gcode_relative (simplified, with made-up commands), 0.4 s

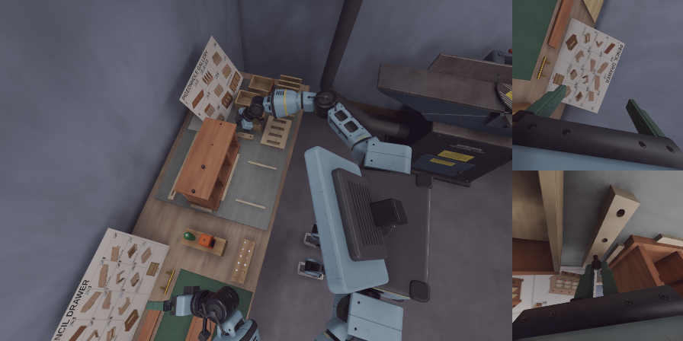R 673 -405 68, 53 31 -79, -50 87 0, 14. L 598 382 342, 84 28 -46, 43 15 89, 110. Base. Camera 338 213 1182, 13 -36 -92, -96 -28 -3

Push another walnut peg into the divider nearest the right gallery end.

T1 G91 G1 X0.0 Y0.2 Z14.4 A0.0 B0.0 C0.0 S0.3
